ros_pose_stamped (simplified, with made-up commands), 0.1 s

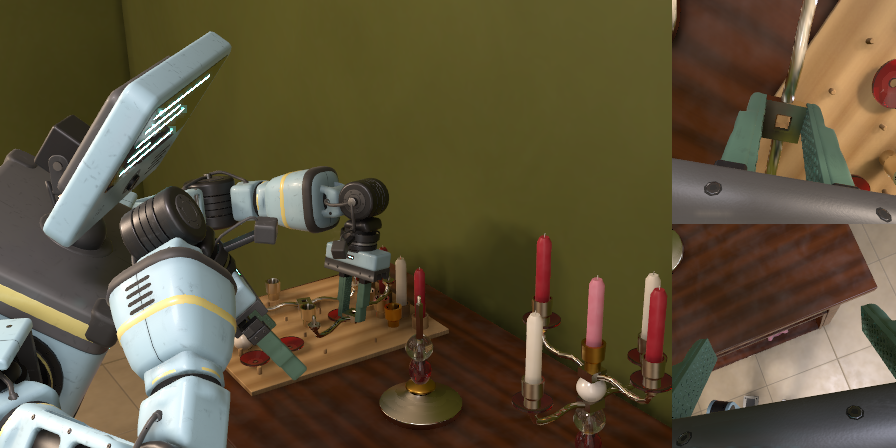R 401 -179 354, 54 20 -82, 34 -94 0, 110. L 488 397 107, -14 -15 -98, -78 63 1, 28. Base. Camera 493 -1256 928, -2 93 -37, 100 0 -4
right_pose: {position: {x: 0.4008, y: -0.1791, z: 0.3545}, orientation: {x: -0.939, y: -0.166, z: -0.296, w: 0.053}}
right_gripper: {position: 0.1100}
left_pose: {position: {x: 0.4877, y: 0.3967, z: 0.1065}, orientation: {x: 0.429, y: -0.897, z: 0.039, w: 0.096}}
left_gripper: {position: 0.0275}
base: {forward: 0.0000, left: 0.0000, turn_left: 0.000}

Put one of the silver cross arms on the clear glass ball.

right_pose: {position: {x: 0.4008, y: -0.1792, z: 0.3545}, orientation: {x: -0.939, y: -0.166, z: -0.296, w: 0.053}}
left_pose: {position: {x: 0.4962, y: 0.3814, z: 0.1310}, orientation: {x: 0.498, y: -0.861, z: 0.046, w: 0.090}}
left_gripper: {position: 0.0160}
base: {forward: -0.0001, left: -0.0001, turn_left: 0.000}
